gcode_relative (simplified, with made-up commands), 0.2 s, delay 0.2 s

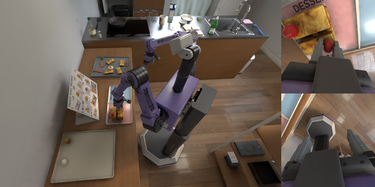R 379 -191 278, 0 0 -100, 0 -100 0, 94. L 402 184 77, 0 0 -100, 15 -99 0, 26. Base. Camera -46 565 1044, 33 -50 -80, -82 -57 2

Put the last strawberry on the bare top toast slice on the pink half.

T2 G91 G1 X0.0 Y0.0 Z0.0 A0.0 B0.0 C0.0 S24.2
